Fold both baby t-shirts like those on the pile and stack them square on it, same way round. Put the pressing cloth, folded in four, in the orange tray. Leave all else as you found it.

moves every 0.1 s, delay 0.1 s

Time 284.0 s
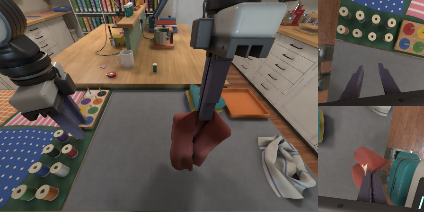C545 R522551290500596473501473404004e588480274 L443575302500600500464500593041e377529274 E500546

R489509473492500500500
R492507478494500500500
R494505484495500500500
R496502491
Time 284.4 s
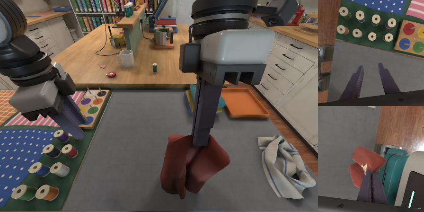C545 R518555280501593464501464407004e586481275 L443575302500600500464500593041e377529274 E500546

R499501498
R500500500
hold
hold
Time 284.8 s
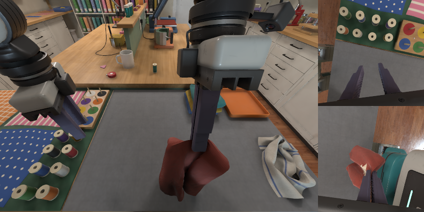C545 R518555280501593463501463407004e586481276 L443575302500600500464500593041e377529274 E500546

R500504500499500500500
R500508500
R500512501498500500500
R500514501
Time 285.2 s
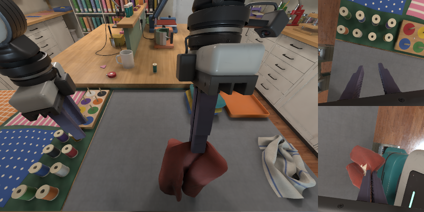C545 R518558280501592461501461408004e586482277 L443575302500600500464500593041e377529274 E500546

R500517501498500500500
R500518502498500501500
R501519503497500501500
R501519504
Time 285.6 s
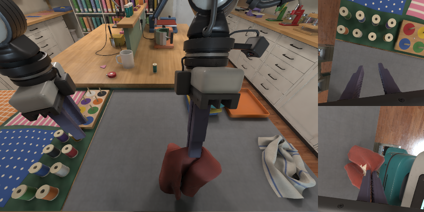C545 R518566281500591458501458409004e585485281 L443575302500600500464500593041e377529274 E500546

R500517507499500500500
R499515511
R500515515
R500515518
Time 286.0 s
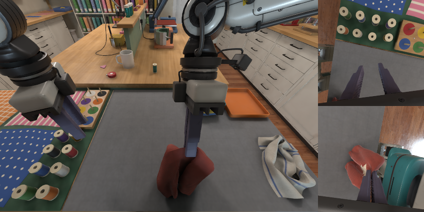C545 R518573285500590457501457410004e584489285 L443575302500600500464500593041e377529274 E500546

R500514519
R500514518
R500515517499500500500
R499515516
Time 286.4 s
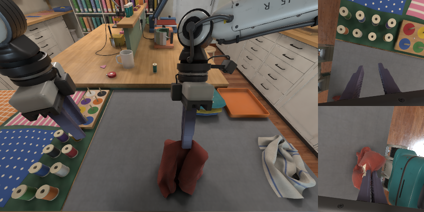C545 R518579293500590457501457410004e581494290 L443575302500600500464500593041e377529274 E500546

R499515515499500500500
R500516515
R500516515499501500500
R500515515
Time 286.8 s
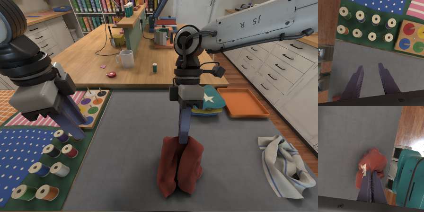C545 R518586300500589455501455411004e578499294 L443575302500600500464500593041e377529274 E500546

R500515515499500500500
R500516515
R500516515498500500500
R500516515498500500500
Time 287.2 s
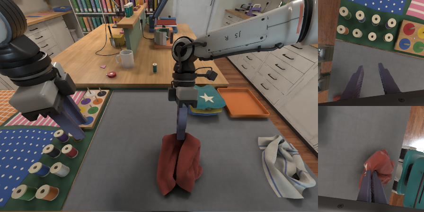C545 R518593307500588453501453412004e575505298 L443575302500600500464500593041e377529274 E500546

R499516515498500500500
R499515516498500500500
R500513517498500500500
R500511517
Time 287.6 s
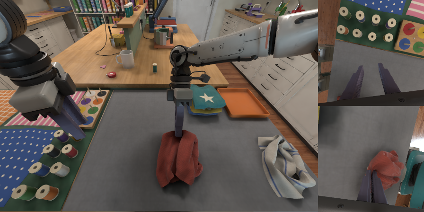C545 R518600314500587450501450413004e570513302 L443575302500600500464500593041e377529274 E500546

R500510518499500500500
R500508519498500500500
R500506519
R500505518499500500500
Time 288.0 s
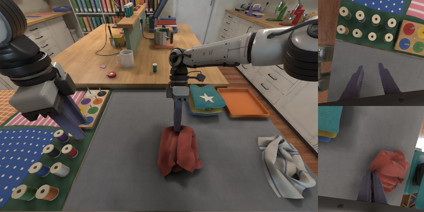C545 R518603322500585448501448415004e565520304 L443575302500600500464500593041e377529274 E500546

R500504517
R500503515499500499500
R500501512
R499501508
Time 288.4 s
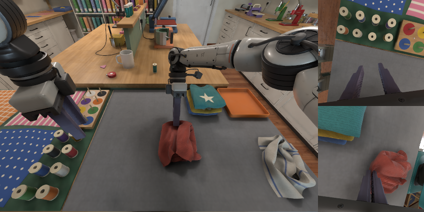C545 R518604328500585447501447415004e559525306 L443575302500600500464500593041e377529274 E500546

R500501504
hold
hold
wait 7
R500499501499500501510
